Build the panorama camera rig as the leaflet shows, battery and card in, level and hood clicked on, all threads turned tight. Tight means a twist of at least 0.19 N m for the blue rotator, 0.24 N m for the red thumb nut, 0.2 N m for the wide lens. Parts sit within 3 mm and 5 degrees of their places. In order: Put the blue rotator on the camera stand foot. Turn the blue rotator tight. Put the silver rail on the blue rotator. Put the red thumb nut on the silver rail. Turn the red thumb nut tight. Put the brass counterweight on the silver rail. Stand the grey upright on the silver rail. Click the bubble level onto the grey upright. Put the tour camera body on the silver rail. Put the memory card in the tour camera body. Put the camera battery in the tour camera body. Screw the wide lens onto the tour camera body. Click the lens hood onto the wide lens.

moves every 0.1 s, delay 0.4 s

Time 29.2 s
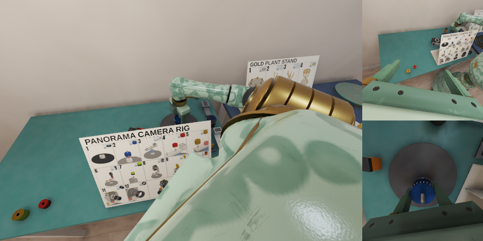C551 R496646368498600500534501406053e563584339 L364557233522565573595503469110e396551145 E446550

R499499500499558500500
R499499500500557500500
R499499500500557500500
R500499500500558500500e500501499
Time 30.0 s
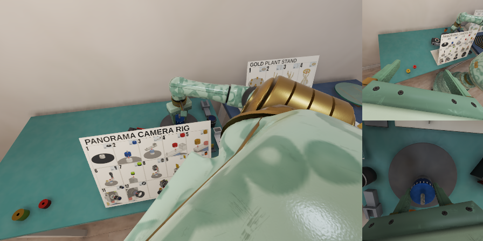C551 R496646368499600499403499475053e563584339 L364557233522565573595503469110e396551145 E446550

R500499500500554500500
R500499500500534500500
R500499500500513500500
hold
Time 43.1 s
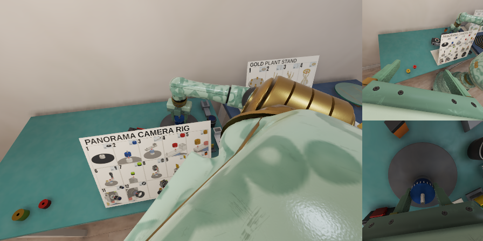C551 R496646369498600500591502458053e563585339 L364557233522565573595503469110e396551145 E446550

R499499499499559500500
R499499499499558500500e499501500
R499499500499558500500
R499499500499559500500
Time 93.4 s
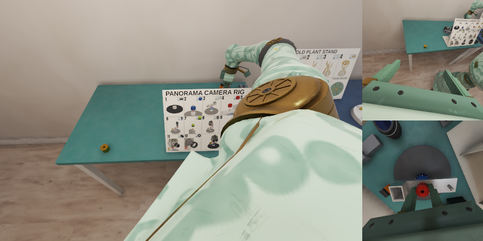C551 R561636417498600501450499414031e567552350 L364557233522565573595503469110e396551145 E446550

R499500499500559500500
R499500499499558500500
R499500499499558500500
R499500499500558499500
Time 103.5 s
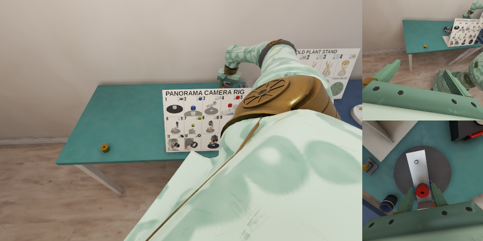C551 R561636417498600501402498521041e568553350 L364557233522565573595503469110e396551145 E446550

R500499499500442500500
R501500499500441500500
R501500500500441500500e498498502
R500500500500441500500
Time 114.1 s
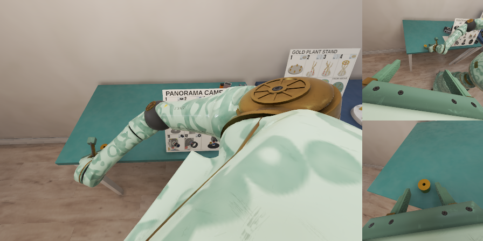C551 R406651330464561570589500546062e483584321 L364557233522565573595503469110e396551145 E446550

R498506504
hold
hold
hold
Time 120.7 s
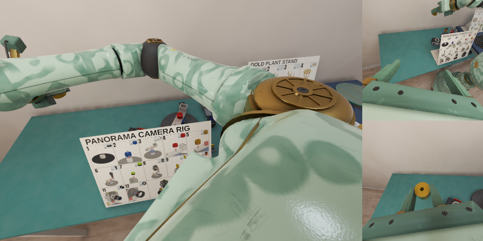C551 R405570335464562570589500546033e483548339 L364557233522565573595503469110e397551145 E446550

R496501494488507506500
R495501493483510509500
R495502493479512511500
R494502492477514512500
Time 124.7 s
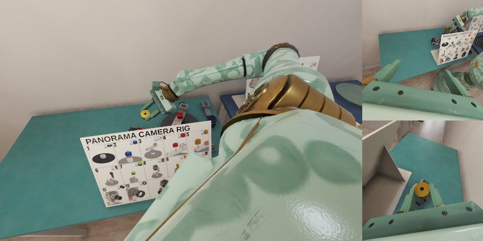C551 R464614349421559482457469585033e573551348 L364557233522565573595503469110e396551145 E446550

R520509503494509499500
R517507503495508499500e506494495
R513505502496506499500e508500495
R510504501496504500500e509504494
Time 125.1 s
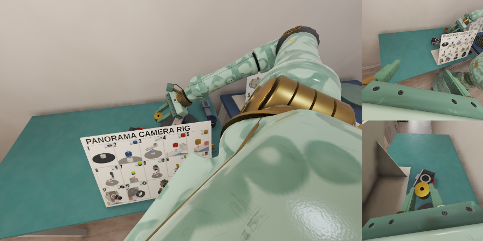C551 R474619351421560488471481594033e575543347 L364557233522565573595503469110e396551145 E446550

R510504501496504500500e509504494
R510504500496505499500e508504494 Le500499500
R510504500497505499500e507502494
R509503501497504500500e507502495
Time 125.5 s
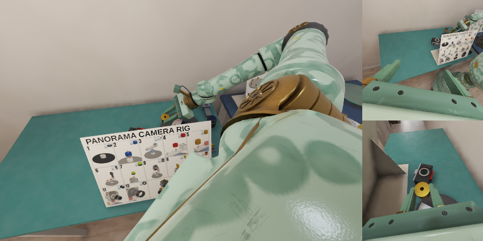C551 R480621352421560491480488597033e578542345 L364557233522565573595503469110e396551145 E446550

R510504501496504500500e507503495
R510504501496505499500e506502494
R512505501496506499500e508503493 Le500498500
R513506501496506499500e508504492
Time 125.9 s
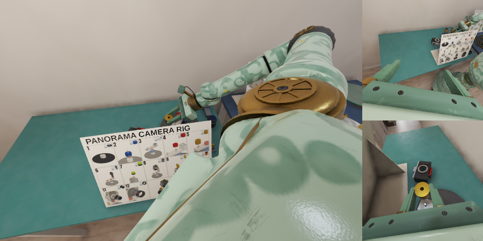C551 R484623352421561493486493599033e581543343 L364556233522565573595503469110e396551145 E446550

R508503501
hold
R500499500500500500500
hold
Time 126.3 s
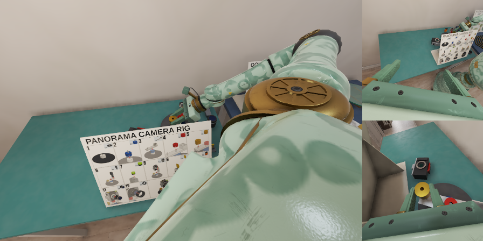C551 R488626353421561496494499600033e585544340 L364557233522565573595503469110e396551145 E446550

hold
hold
hold
hold
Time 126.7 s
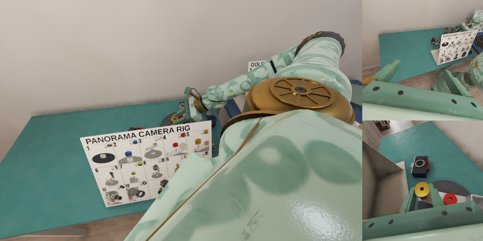C551 R489626353421562496495500600033e585544340 L364557233522565573595503469110e396551145 E446550

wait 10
R500501500
R500502500
R500504500
R500506499
R500506500
R501506500
R501505500
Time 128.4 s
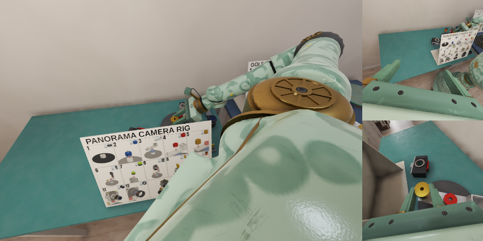C551 R489627353421562496495500600033e585545340 L364557233522565573595503469110e396551145 E446550

R501503499
R501502499
hold
hold
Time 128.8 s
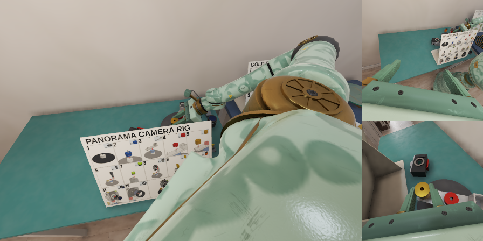C551 R489630353421562496495500600033e584548340 L364557233522565573595503469110e396551145 E446550

hold
hold
hold
hold
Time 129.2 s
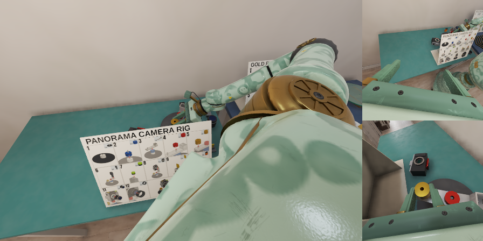C551 R489631353421562496495500600033e584548340 L364557233522565573595503469110e396551145 E446550

hold
R501501500 L500502500
R501506500e500506500 L500507500e499507500
R500510500e500510500 L500511500e499511500
R500509500e500510500 L500508499e499510500
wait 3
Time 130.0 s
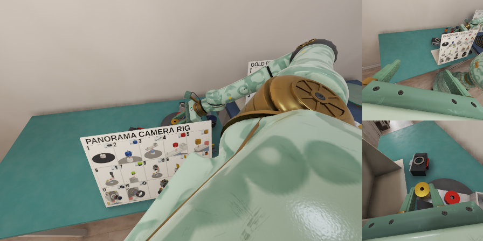C551 R489631353421561496495500600033e585549340 L365557233522565573595503469110e396552144 E446550

hold
R500500499500500500518
hold
hold
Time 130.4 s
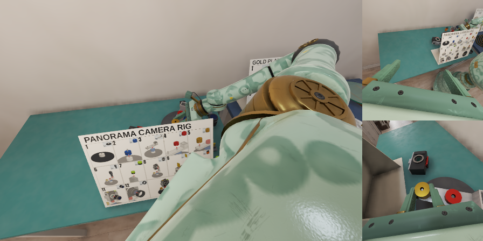C551 R490631353421562496495500600033e585548340 L365557233522565573595503469110e397551144 E446550

hold
hold
hold
R504497500
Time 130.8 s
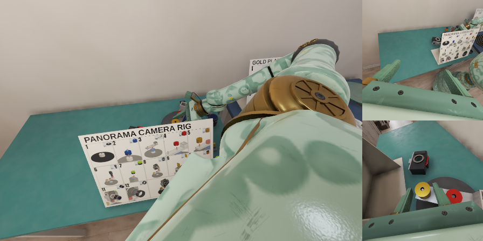C551 R490631353421562496495500600051e585548340 L365557233522565573595503469110e397551144 E446550

R508493501
R514486501
R518478501
R517470501e520481480
R512464500501500500500e517479481
R506464500e512480485
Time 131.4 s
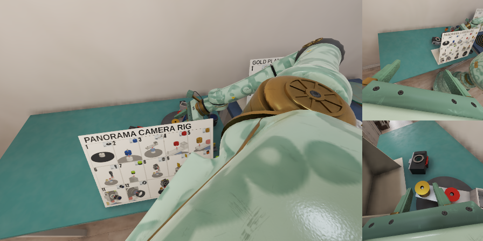C551 R493628353421561496495500600051e588546337 L365557232522565573595503469110e397551144 E446550

R502470500e508484489
R499480500
R499490500 L501500500
R500496500
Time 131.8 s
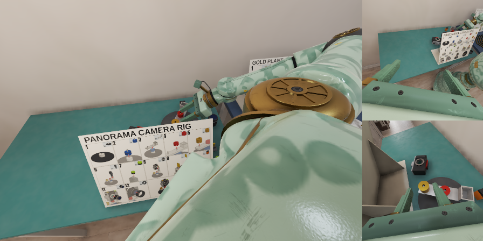C551 R499614353421562497495499600051e595538330 L365557233522565573595503469110e397551144 E446550

hold
hold
hold
hold
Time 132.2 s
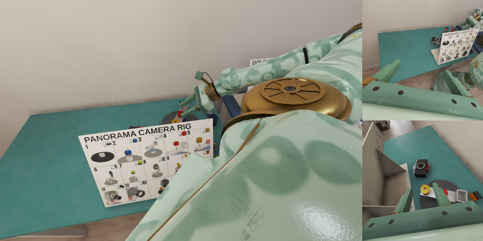C551 R499609353421562497495499600051e596535328 L365557233522565573595503469110e397551144 E446550

R500500500502498499500
R499499501506494499500
R497498501510488499500e496498505
R496498501514483498500
R496498501517479498500e491496510
R495497502521474498500e490495511
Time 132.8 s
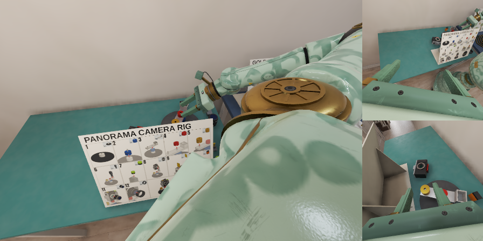C551 R498609353422562496493497600051e596535329 L365557233522565573595503469110e397551144 E446550

R494497502525469498500e489496512
R492498502527464499500e487498514
R491498503529460500500e484498516 L500499500
R491498504531457500500e483500516
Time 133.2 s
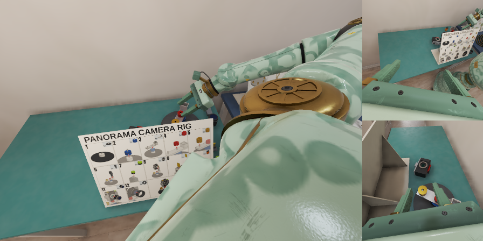C551 R497608354425565490468476592051e593533332 L365557233522565573595503469110e397551144 E446550

R491499504532454501500e482503516
R490499505533450502500e483506515
R490500507533448504500e482508515
R491500509532447505500e482511514
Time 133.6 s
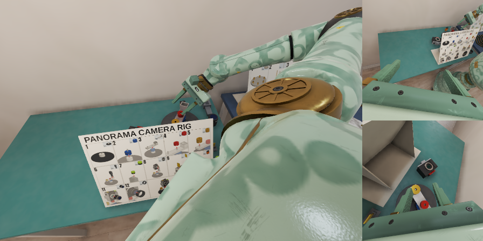C551 R493607355434572481429447546051e586533338 L365557233522565573595503469110e397551144 E446550

R492500511532446505500e483513513 Le501498498
R494501514531446505500e485517511
R496503516529446505500
R498501520528447505500
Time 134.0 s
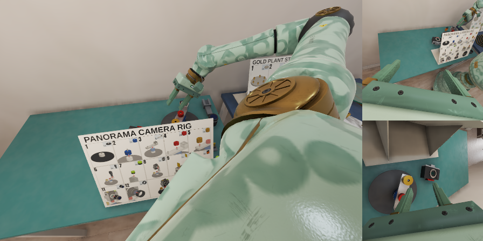C551 R489607357447581475428441463051e579536344 L365557233522565573595503469110e397551144 E446551

R503503522527449505500e491521504 Le500499500
R508503524525451504500e495523501
R516505527525449502500e498526499 Le500503501
R521504530522453501500e501524496
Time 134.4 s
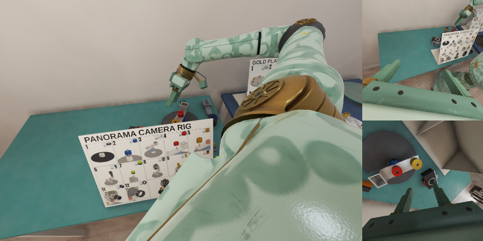C551 R487608363460588477487469406051e573543348 L365557233522565573595503469110e397551144 E446550

R525505529519459499500e502522495
R530506528517462497500e504521493
R536506526515465495500e505520492
R540506524512469494500e507517491
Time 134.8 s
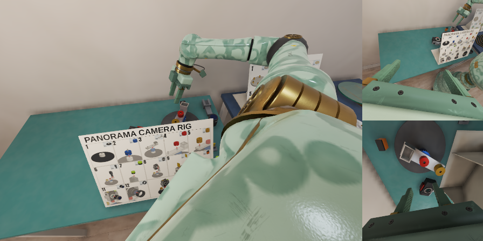C551 R491609373469594485554504416051e572553348 L365557232522565573595503469110e397551144 E446550

R543506522510472494500e508515490
R544506519508474493500e509512490
R544504515506477492500e509510490
R541503512504481492500
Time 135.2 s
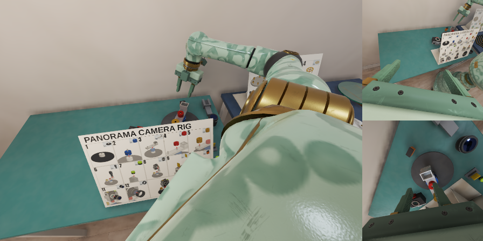C551 R505612385480598493589516458051e575561345 L365557233522565573595503469110e397551144 E446550

R538502509503484493500
R533502507501487494500
R527501505501490495500
R519500503501493496500
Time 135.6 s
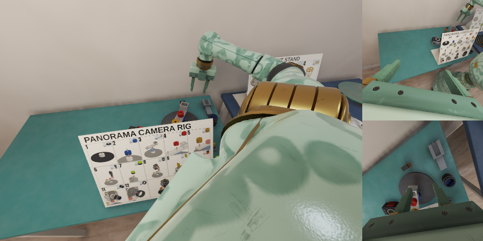C551 R523615392491600499599509494051e578566340 L365557233522565573595503469110e397551144 E446550

R511500501500495497500
R505500500500498499500
hold
hold
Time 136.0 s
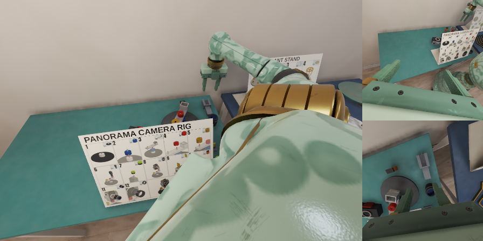C551 R536616395498600500599502511051e581568337 L365557233522565573595503469110e397551144 E446550

hold
hold
hold
R499499500
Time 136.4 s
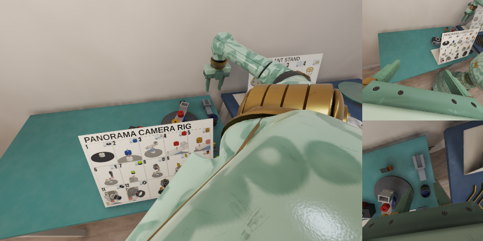C551 R538616395500600500599500514051e581569337 L365557233522565573595503469110e397551144 E446550

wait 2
R500500500
hold
R500501500
R500505502
R500513505500500500505
R500523508
R499531511500500500509
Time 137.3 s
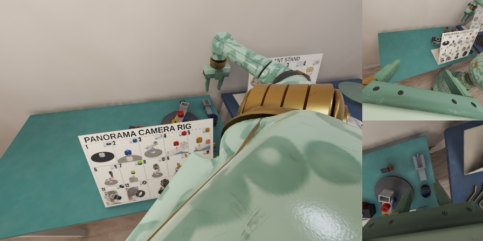C551 R538616396500600500599500514051e581568337 L365557233522565573595503469110e397551144 E446550

R498537514
R498539515501500500506
R499537514
R499532513
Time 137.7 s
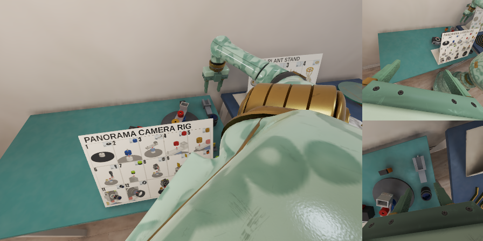C551 R538623398500600500599500514061e578571338 L365557233522565573595503469110e397551144 E446550

R499523509
R499514505
R500506502
R500502501
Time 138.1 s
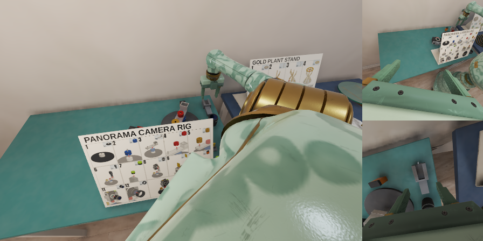C551 R537639404500600499599500514067e569578340 L365557233522565573595503469110e397551144 E446550

hold
hold
hold
hold
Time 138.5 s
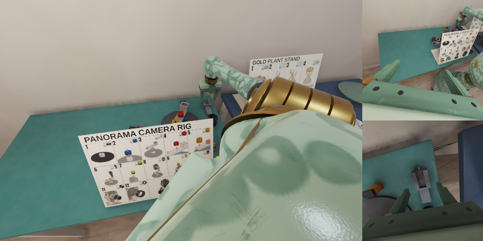C551 R537644406500600500599500514067e566580340 L365557233522565573595503469110e397551144 E446550

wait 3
R501500500
hold
hold
R501504499
R500509498
R500516497
R500520497500501501500
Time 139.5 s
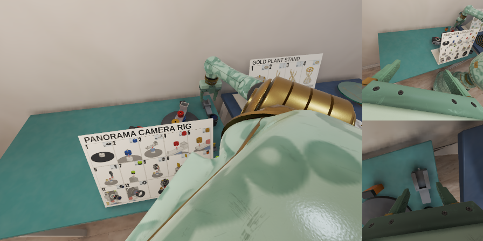C551 R537644406500600500599500514067e566580340 L365557233522565573595503469110e397551144 E446550

R500520497
R500518498
R500513499
R500508500
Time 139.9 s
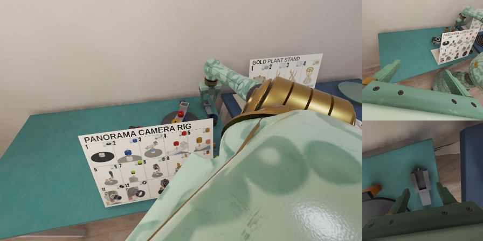C551 R537649406500600500599500514067e565583339 L365557233522565573595503469110e397551144 E446550

R501503500
hold
hold
R500499500500500500460
